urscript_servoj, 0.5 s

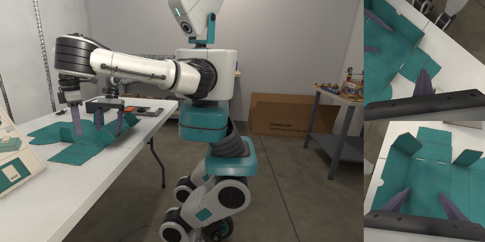R joints 80 25 -89 80 -85 67 -37, 521 -19 758, 1 38 -92, 100 -2 0, 100. L joints 106 37 -107 89 -76 83 -86, 507 198 844, -1 -2 -100, -71 71 -1, 0. Torso joints 245. Base. Camera -34 842 1157, 19 -92 -33, -98 -21 2
servoj([1.4013, 0.4329, -1.5500, 1.3980, -1.4797, 1.1728, -0.6420]) # right
rq_move(56) # right
servoj([1.8414, 0.6518, -1.8664, 1.5471, -1.3316, 1.4445, -1.5067]) # left
rq_move(255) # left
set_torso([0.245])
set_base([0.000, 0.000, 0.0000])

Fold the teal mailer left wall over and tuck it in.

servoj([1.3757, 0.4222, -1.5669, 1.3834, -1.4911, 1.1600, -0.6672]) # right
rq_move(55) # right
servoj([1.7966, 0.8118, -1.9431, 1.5598, -1.4124, 1.3679, -0.9758]) # left
set_torso([0.244])
